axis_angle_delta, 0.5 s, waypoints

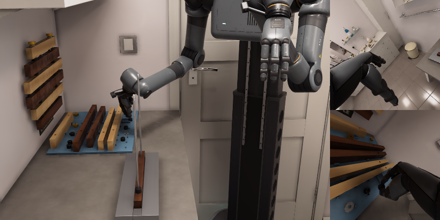R 234 -480 83, -21 4 -98, -50 -86 7, 4, tips 16 32 124, 25 60 125, 6 44 68, -13 42 61. L 508 216 409, 0 0 -100, -94 -33 0, 96, tips 17 13 122, 29 -106 123, 6 -107 125, -18 -107 121. Camera 1424 490 627, -79 -51 -33, -54 84 -2

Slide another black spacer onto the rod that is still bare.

right position: 10.4 6.9 7.3; rotation: 0.00 0.01 1.00 32.7; gripper: 0.0; thumb: 0.2 0.8 -0.2; index: -0.1 -0.8 -0.2; middle: 0.0 0.0 0.1; ring: 0.0 0.0 0.0
left position: 0.0 0.0 0.0
